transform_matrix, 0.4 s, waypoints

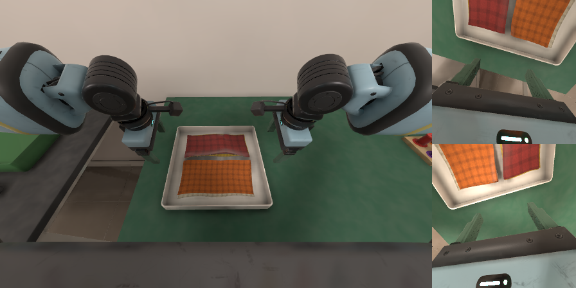R 459 -172 150, 20 1 -98, 98 1 20, 92. L 458 169 148, 20 0 -98, -98 -1 -20, 92. Base. Head 0 52. Camera 197 0 481, 62 0 -79, 0 -100 0
right matrix: -0.014 0.980 0.197 0.459 1.000 0.013 0.006 -0.172 0.003 0.197 -0.980 0.150; gripper: 0.092
left matrix: 0.007 -0.981 0.195 0.458 -1.000 -0.007 -0.001 0.169 0.002 -0.195 -0.981 0.148; gripper: 0.092
base: 0.000 0.000 0.000
head: 0.001 0.906

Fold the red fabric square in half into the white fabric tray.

right matrix: -0.013 0.999 0.051 0.453 1.000 0.013 0.007 -0.200 0.006 0.051 -0.999 0.168; gripper: 0.108
left matrix: 0.006 -0.999 0.039 0.452 -1.000 -0.006 0.005 0.201 -0.005 -0.039 -0.999 0.166; gripper: 0.108
head: 0.010 0.906
